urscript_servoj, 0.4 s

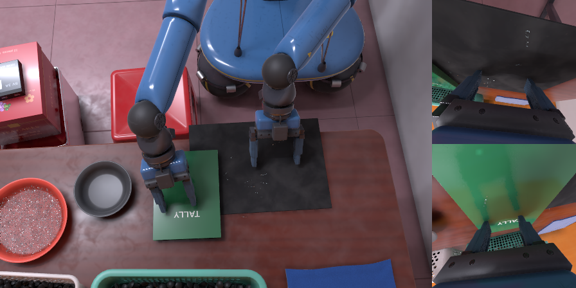R joints 20 29 54 28 -55 -36, 697 -355 36, 59 19 -79, -14 98 13, 60. L joints -41 28 54 -29 -55 52, 602 -118 21, 61 0 -79, 0 100 0, 93. Torso joints 408. Camera 903 -279 961, -35 2 -94, 6 100 0
servoj([0.3567, 0.5116, 0.9431, 0.4856, -0.9656, -0.6320]) # right
rq_move(93) # right
servoj([-0.7123, 0.4855, 0.9401, -0.5089, -0.9618, 0.9104]) # left
rq_move(3) # left
set_torso([0.408])

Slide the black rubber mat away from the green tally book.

servoj([0.3539, 0.5222, 0.9155, 0.4860, -0.9595, -0.6314]) # right
rq_move(92) # right
servoj([-0.6343, 0.4076, 1.0330, -0.4568, -0.9482, 0.8133]) # left
rq_move(0) # left
